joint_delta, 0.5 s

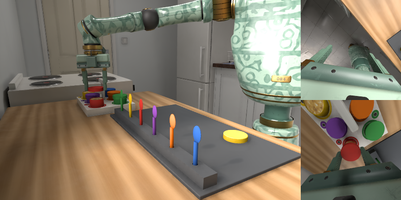R joints 76 68 -80 61 117 -95 -14, 472 -583 97, 1 1 -100, -58 81 0, 57. L joints 77 52 -66 104 126 -126 93, 470 278 187, 0 0 -100, 0 -100 0, 110. Torso joints 370. Base. Camera 1025 1 234, -82 -52 -24, -53 85 -2

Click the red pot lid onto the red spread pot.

R505495468495499533487490 L498499500499498501499500 T501 B500500500
